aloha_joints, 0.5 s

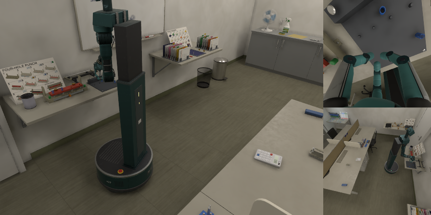R joints 52 8 111 36 -97 129, 355 -245 79, 1 1 -100, -98 -19 -1, 18, tips 0 -18 152, 15 9 153, -15 9 152. Torso joints 675. Base. Camera -908 1329 950, 32 -79 -52, -92 -39 2
[0.905, 0.148, 1.937, 0.621, -1.689, 2.251, 0.12, 0.000, -0.018, 0.152, 0.015, 0.009, 0.153, -0.015, 0.009, 0.152, 0.675, 0.000, 0.000, 0.000]

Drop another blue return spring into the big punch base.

[1.191, 0.275, 1.708, 0.648, -1.659, 2.105, 0.13, 0.000, -0.018, 0.153, 0.015, 0.008, 0.153, -0.015, 0.008, 0.152, 0.675, 0.000, 0.000, 0.000]
